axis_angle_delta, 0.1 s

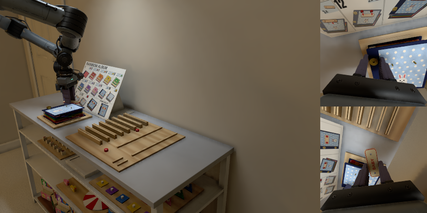R 382 -150 151, 0 0 -100, -87 -50 0, 30. L 461 72 68, 0 0 -100, -37 -93 0, 33. Base. Camera -175 -1346 555, 67 66 -34, 70 -71 -1

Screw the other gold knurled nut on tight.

right position: 0.0 0.0 0.0; gripper: 2.7
left position: 0.0 0.0 -0.1; rotation: 0.00 0.00 1.00 25.5
base: 0.0 0.0 0.0
